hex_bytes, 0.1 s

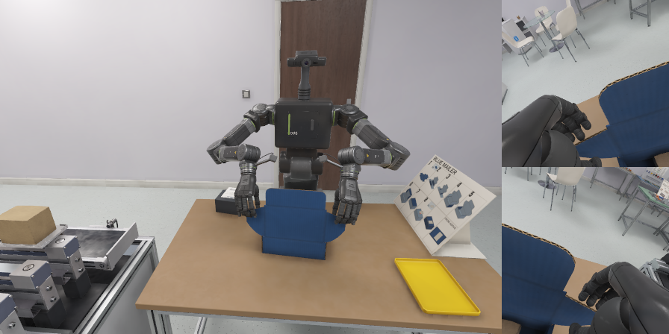R 2 538 890, 22 97 -9, -36 0 -93, 31, tips 15 22 124, 21 67 125, 4 67 125, -12 68 122, -28 90 109. L 287 532 833, -24 97 1, 3 0 100, 35, tips 15 -20 124, 21 -75 126, 4 -66 126, -13 -69 122, -27 -90 109. Base. Camera 727, -1 37 93, 100 3 0

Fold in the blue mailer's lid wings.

7F87FF821800800800C3980180F8008007EB8008007EB8008007EB8008008008007F27FF833800800800BAC8027F1800800818800800819800800818800800800800800800800
